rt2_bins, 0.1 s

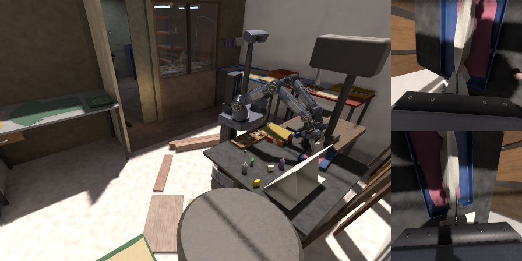R 691 -110 927, 46 0 -89, 89 1 46, 2. L 690 60 927, 46 0 -89, -89 -1 -46, 2. Base. Camera 989 -1538 1759, -64 58 -51, 67 74 0

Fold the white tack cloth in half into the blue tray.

0 127 128 141 128 132 128 255 126 128 141 128 132 128 243 128 128 128
